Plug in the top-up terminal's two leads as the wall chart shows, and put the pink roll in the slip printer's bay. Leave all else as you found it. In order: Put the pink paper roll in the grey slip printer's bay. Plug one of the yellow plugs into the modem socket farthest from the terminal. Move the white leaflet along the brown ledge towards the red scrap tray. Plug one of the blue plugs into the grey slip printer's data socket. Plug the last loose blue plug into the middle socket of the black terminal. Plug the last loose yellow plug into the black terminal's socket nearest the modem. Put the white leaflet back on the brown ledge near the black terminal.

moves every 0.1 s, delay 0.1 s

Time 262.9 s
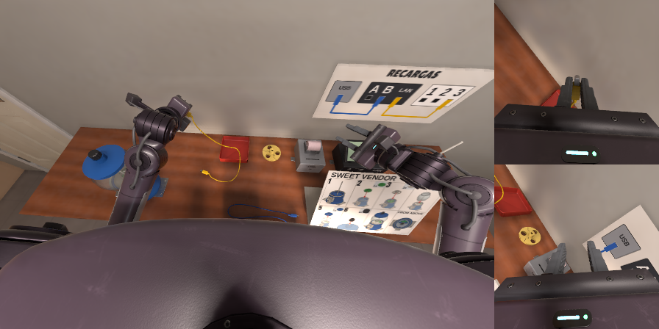C561 R572602337463540584556438555034e587609215 L440597359494551586569440540013e408614242

R508500496488513526500 L502446501523517515500e493495489
R508499496488513526500 L503445500524518513500e491495493
R507499497489512526500 L504445499524519512500e484491499
R507499497490511525500 L504444499524520510500e480488504
R506499497490511523500e503498499 L504442498525520508500e481488509
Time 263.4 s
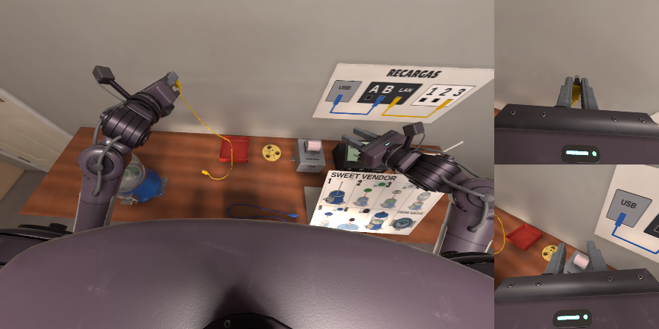C561 R577602336463540584588488545034e584611217 L442567360517510598589456489013e399610238

R505500497492509518500e509494494 L504441497526520505500
R504499497494506513500e507495496 L505440495526520503500
R503499498497503507500 L507439492527519501500
L510439488527518498500
L518444482523518495500
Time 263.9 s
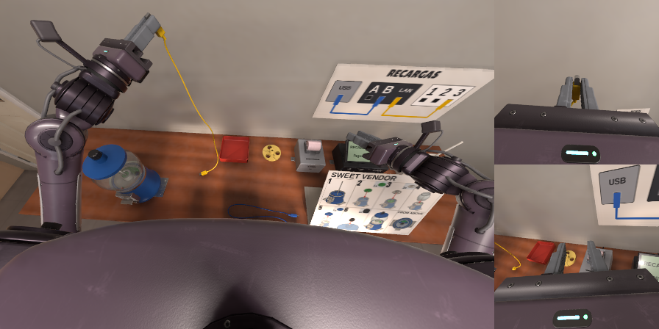C561 R580602335463540584593521531034e586609215 L446534358553468579579483441013e392604248

L526450475519517495500
L533462470513515496500
R500499498 L537473467507513497500
L540481466503512498500
L541485466502512499500
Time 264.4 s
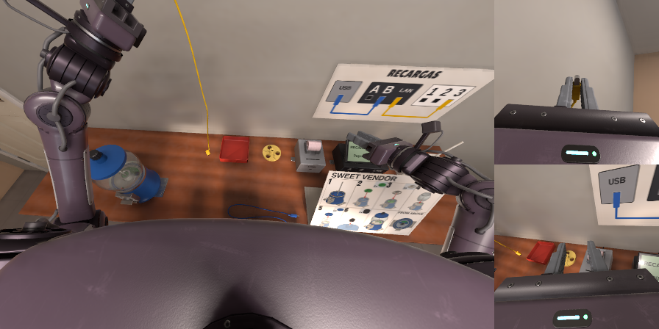C561 R580603335463540584593521531034e586609215 L461511345568444547556499417013e396604262

L540486467501511500500
L539487468500511500500
L537488469500510500500
L534488471500509500500
L527490476500508501500
